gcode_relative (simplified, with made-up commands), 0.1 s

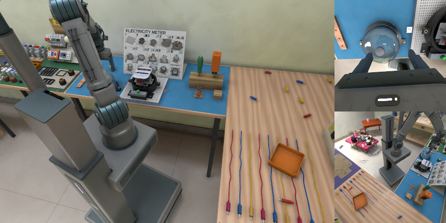R 356 325 147, 0 0 -100, 32 -95 0, 90. Base. Camera -325 -519 824, 58 38 -72, 50 -87 -6

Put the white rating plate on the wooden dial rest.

G91 G1 X12.9 Y-26.2 Z1.4 A0.0 B0.0 C-0.3 S107.6
